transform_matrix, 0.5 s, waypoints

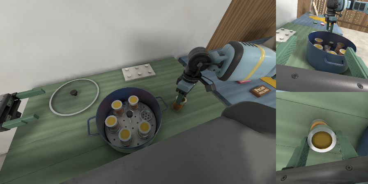R 376 -329 92, -14 5 -99, -42 90 10, 51. L 464 231 224, 1 -100 0, -100 -1 -1, 95. Base. Camera 185 -26 503, 58 -21 -78, -34 -94 0
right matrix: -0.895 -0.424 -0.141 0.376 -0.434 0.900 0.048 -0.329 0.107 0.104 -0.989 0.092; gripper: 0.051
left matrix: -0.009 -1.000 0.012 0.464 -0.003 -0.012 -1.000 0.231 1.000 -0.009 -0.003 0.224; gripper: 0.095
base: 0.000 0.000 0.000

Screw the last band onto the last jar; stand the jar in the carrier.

right matrix: -0.902 -0.431 -0.005 0.376 -0.431 0.902 -0.002 -0.329 0.006 0.000 -1.000 0.084; gripper: 0.040
left matrix: -0.009 -1.000 0.012 0.464 -0.003 -0.012 -1.000 0.231 1.000 -0.009 -0.003 0.223
